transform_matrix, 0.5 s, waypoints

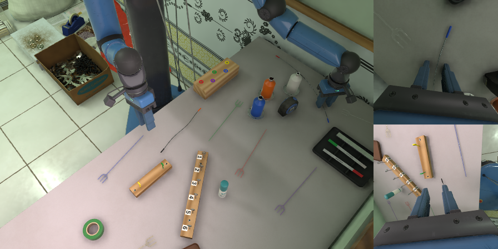R 440 -235 171, 32 -2 -95, -91 -27 -31, 30. L 582 445 12, 0 0 -100, -34 -94 0, 30. Base. Camera 981 -364 995, -48 24 -84, 47 88 -1
right matrix: 0.248 -0.913 0.325 0.440 -0.964 -0.267 -0.015 -0.235 0.101 -0.309 -0.946 0.171; gripper: 0.030
left matrix: 0.940 -0.342 0.001 0.582 -0.342 -0.940 -0.001 0.445 0.001 0.000 -1.000 0.012; gripper: 0.030
base: 0.000 0.000 0.000

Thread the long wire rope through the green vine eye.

left matrix: 0.940 -0.342 0.001 0.582 -0.342 -0.940 -0.001 0.444 0.002 0.000 -1.000 0.013; gripper: 0.000
